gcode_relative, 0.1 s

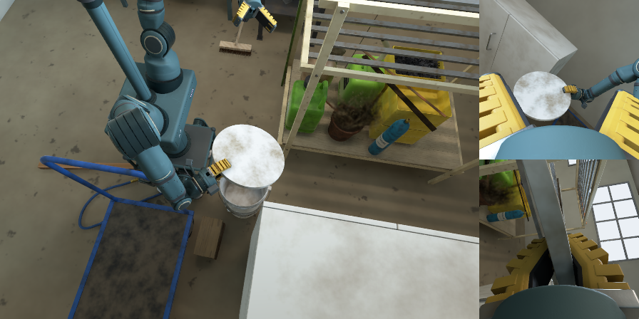R 427 -284 1045, 69 72 0, 0 0 100, 1. L 462 92 1307, 39 -91 -13, -81 -41 43, 87. Camera 533 -601 1922, -7 37 -93, 98 17 0

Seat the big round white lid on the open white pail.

T1 G91 G1 X-1.5 Y1.7 Z-24.6 A0.0 B0.0 C0.0 S0.0
